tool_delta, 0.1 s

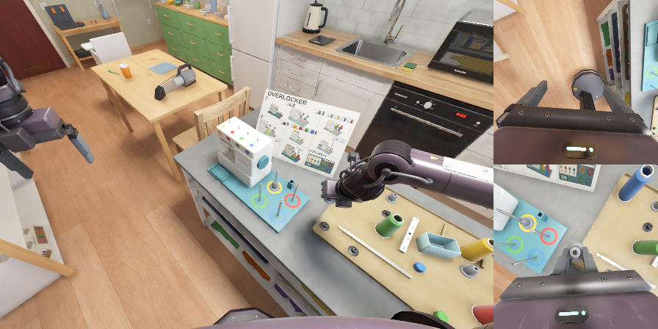R 278 555 351, 7 91 40, 99 0 -15, 24. L -421 333 294, 0 100 -4, 92 1 38, 110. Base. Head -6 48. Camera 730, 0 75 66, 100 0 0

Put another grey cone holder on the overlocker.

R523461502509501483476 L500500500500500500500
